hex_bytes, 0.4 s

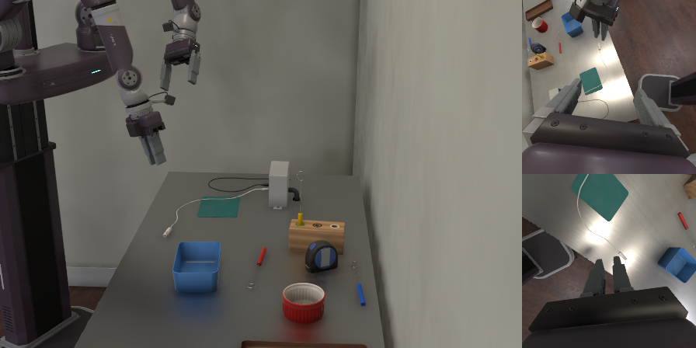R -273 642 1753, 27 96 -7, 69 -25 -68, 18. L -239 501 2003, -9 77 -63, -82 31 49, 94. Base. Camera 817, 0 36 93, 100 0 0

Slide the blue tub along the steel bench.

7FB804802800800800CE0804800802800800800000AAA2B07F5
